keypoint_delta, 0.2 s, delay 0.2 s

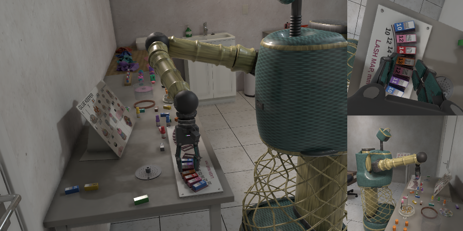R -4 603 982, -5 97 -22, -99 -8 -9, 47. Base. Camera 1449, -4 38 92, 100 9 0

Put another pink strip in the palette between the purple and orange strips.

R496504508504495486513498486 B500500500
